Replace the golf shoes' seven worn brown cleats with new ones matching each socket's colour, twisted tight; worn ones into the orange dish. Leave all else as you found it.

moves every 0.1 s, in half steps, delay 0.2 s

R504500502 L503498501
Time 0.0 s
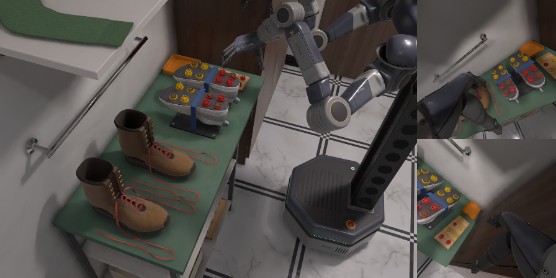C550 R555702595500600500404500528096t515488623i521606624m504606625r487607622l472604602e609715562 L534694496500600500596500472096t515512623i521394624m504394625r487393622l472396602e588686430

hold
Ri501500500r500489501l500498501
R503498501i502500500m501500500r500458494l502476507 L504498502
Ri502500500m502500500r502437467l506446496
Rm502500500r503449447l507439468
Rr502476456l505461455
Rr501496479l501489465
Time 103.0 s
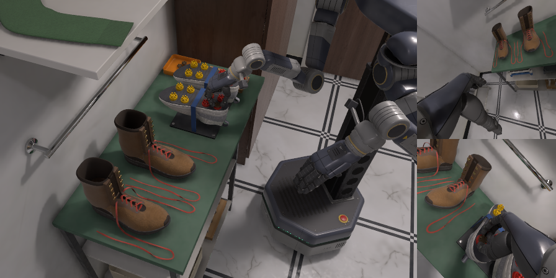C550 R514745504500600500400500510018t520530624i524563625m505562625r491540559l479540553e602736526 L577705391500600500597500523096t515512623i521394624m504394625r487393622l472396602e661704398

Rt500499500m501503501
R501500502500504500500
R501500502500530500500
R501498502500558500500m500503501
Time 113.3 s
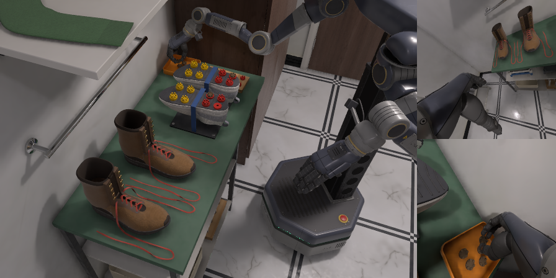C550 R471771602500600500401500484016t515530624i523561625m506562625r490543556l478542551e560723567 L577705391500600500597500523096t515512623i521394624m504394625r487393622l472396602e661704398

R503548501t501508498m500496498e501500504
R504530502t500503500i500498500m500499500
Rt500499500i500501500m500501500
Rt500498500i500502500m500502500
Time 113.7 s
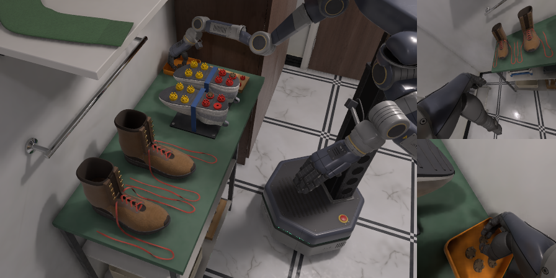C550 R472782602501600500401500484017t514530624i523561625m506562625r490543556l478542551e561724568 L577705391500600500597500523096t515512623i521394624m504394625r487393622l472396602e661704398

Rt500497500i500504500m500503500
Rm500503500
Ri500504500m500503500r500499501l500499501
Rt501500500r500499502
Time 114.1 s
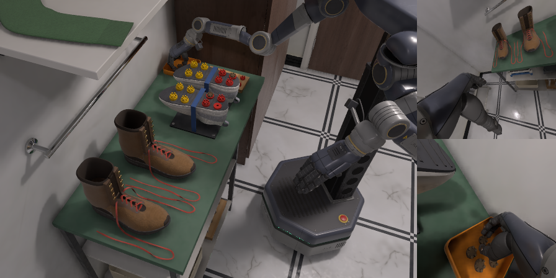C550 R472782602500600500401500484022t514527624i524564626m506565625r490543556l478542551e561724568 L577705391500600500597500523096t515512623i521394624m504394625r487393622l472396602e661704398

R501496502t501498500i500503500m500503500r500498506l500499504
R501474502r500499504
R506452498500498500500i500502500r500499507l501499506
R530446487500492500500
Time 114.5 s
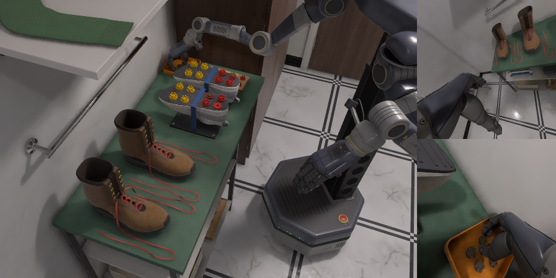C550 R472782602500600500401500484026t515526624i524567626m506567625r490542558l478541552e561724568 L577705391500600500597500523096t515512623i521394624m504394625r487393622l472396602e661704398

R560456475500484500500r500499504l501499504
R586476467500478500500
R599492461499472498500
R602502459499470498500
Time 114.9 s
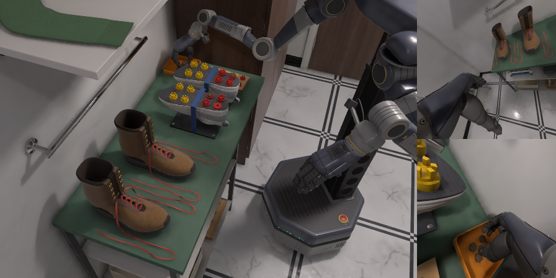C550 R480771598500600500403500476030t515524624i524569626m506569625r490540565l479539559e565728564 L577705391500600500597500523096t515512623i521394624m504394625r487393622l472396602e661704398

R602504459497472499500
R603504460497472499500e567540482
R599504461499472498500
R582502467499476498500
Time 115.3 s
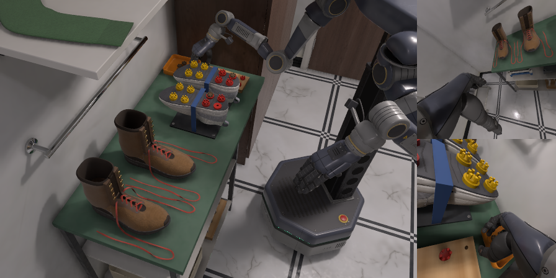C550 R502771589500600500410500456030t515524624i524569626m506569625r490540566l479539559e579739558 L577705391500600500597500523096t515512623i521394624m504394625r487393622l472396602e661704398

R562502478499482498500
R536502488
hold
hold
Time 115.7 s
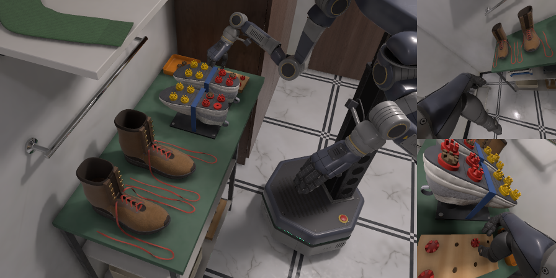C550 R518771583500600501418500443030t515524624i524569626m506569625r490540566l479539559e592745557 L577705391500600500597500523096t515512623i521394624m504394625r487393622l472396602e661704398

hold
R502520503
R503538505
R505540504
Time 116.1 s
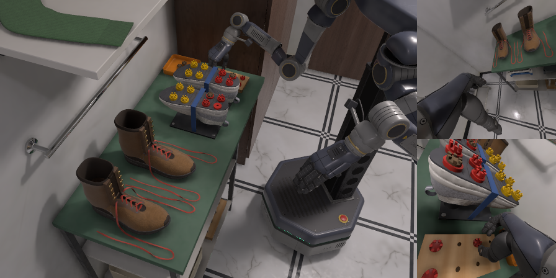C550 R518772582500600500418500443030t515524624i524569626m506569625r490540566l479539559e593745557 L577705391500600500597500523096t515512623i521394624m504394625r487393622l472396602e661704398

R502530503t500504500i500495500m500496500
R501518502t500505500m500495500
Rt500505500i500494500m500495500
Rt500504500i500494500m500495500
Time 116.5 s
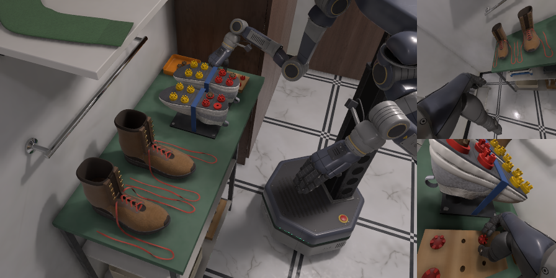C550 R518780583500600500418500443026t515526624i524567626m506567625r490540566l479539559e596747557 L577705391500600500597500523096t515512623i521394624m504394625r487393622l472396602e661704398

Rt500504500i500494500m500495500
Rt500499500i500498500m500495500
Rt500505499i499497499m500498499
Rt501512497i499494498m500496498r500501498l500500498
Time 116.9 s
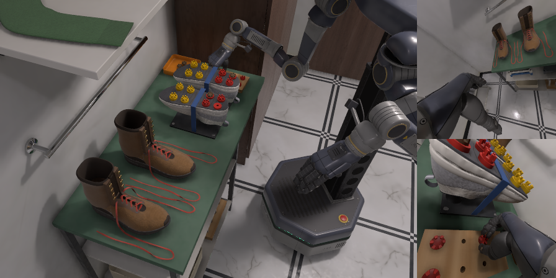C550 R518780583500600500418500443019t515528625i524563626m506562626r490540566l479539559e597747557 L577705391500600500597500523096t515512623i521394624m504394625r487393622l472396602e661704398

Rt502519494i499492497m500494496r500500497
Rt502519494i499492497l501500497
R501500502t502519494i498490497m500492497r500500497
R501488502r500500497l501501498
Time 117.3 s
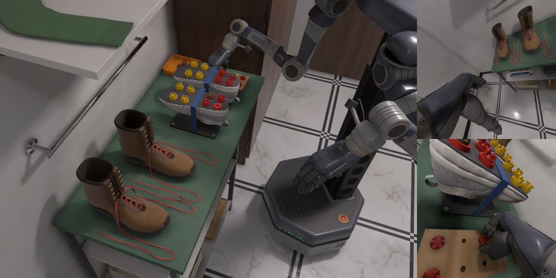C550 R518780583500600500418500443016t515530624i524562626m506561625r490540564l479539557e597747557 L577705391500600500597500523096t515512623i521394624m504394625r487393622l472396602e661704398

R501470502m499492497r500500497l500500498
R501442502t502515496i499491497m499493497r500500497l500500498
R501416502t502513497i499492498m499494498l500500498
R501396502r500501497l500501498e444476492
